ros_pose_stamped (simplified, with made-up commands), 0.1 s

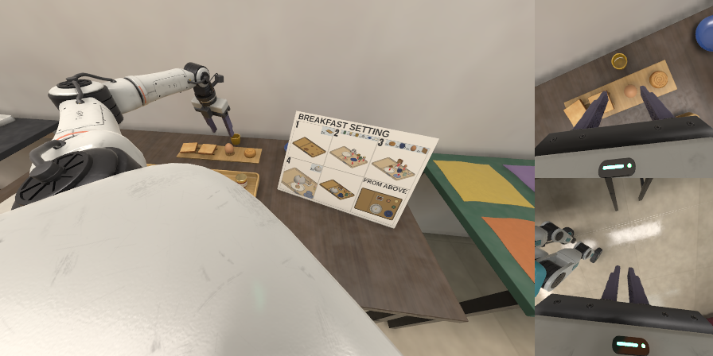R 289 -391 1009, 0 0 -100, 44 -90 0, 18. L 361 745 948, 25 20 -95, 55 -84 -3, 76. Base. Head 54 46. Camera 117 66 1368, 41 57 -72, 81 -58 0
right_pose: {position: {x: 0.2888, y: -0.3912, z: 1.0091}, orientation: {x: 0.974, y: 0.228, z: -0.002, w: 0.001}}
right_gripper: {position: 0.0183}
left_pose: {position: {x: 0.3614, y: 0.7451, z: 0.9479}, orientation: {x: -0.947, y: -0.279, z: -0.150, w: 0.062}}
left_gripper: {position: 0.0757}
base: {forward: 0.0000, left: 0.0000, turn_left: 0.000}
head: {pan: 0.950, tilt: 0.801}

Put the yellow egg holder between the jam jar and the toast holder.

left_pose: {position: {x: 0.3821, y: 0.7563, z: 0.9346}, orientation: {x: -0.922, y: -0.334, z: -0.178, w: 0.085}}
